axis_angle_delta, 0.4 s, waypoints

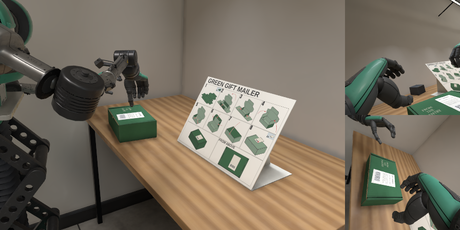R 458 54 973, 8 14 -99, 45 88 16, 62, tips 14 8 124, 22 85 126, 3 85 125, -13 84 122, -28 87 109. L 429 371 960, 64 -67 -36, -50 -1 -87, 60, tips 15 -9 124, 21 -84 125, 4 -84 125, -12 -85 122, -27 -87 109. Base. Camera 239 -977 1265, 33 89 -32, 94 -34 1

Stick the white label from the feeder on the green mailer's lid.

right position: 0.1 -0.7 0.3; rotation: -0.37 0.87 0.32 0.5; gripper: 6.1; thumb: 0.1 0.1 0.1; index: 0.0 0.0 -0.1; middle: 0.0 0.0 0.0; ring: 0.0 0.0 0.0
left position: 0.0 0.0 0.0; gripper: 6.0; thumb: 0.0 0.0 0.0; index: 0.0 0.0 0.0; middle: 0.0 0.0 0.0; ring: 0.0 0.0 0.0; little: 0.0 0.0 0.0
base: 0.0 0.0 0.0
